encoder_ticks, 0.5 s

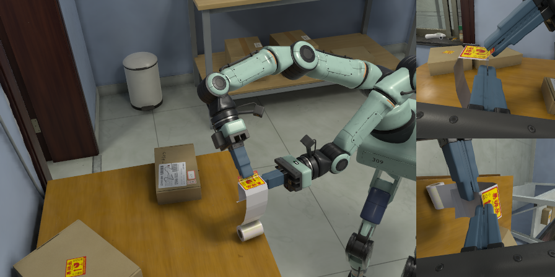R joints 38 41 41 42 2 78 12, 524 -327 206, 38 63 -68, 35 58 73, 0. L joints -66 70 -39 80 -162 44 -6, 506 -301 166, 85 -53 2, -52 -84 -17, 0. Torso joints 275. Camera 1183 48 875, -65 -47 -60, -55 83 -6
2482,2516,2515,2529,2073,2937,2179,0,1301,2850,1603,2959,201,2554,1982,0,275

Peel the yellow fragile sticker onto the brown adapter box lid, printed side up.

2483,2515,2515,2532,2074,2934,2179,0,1300,2850,1603,2958,204,2550,1980,0,275
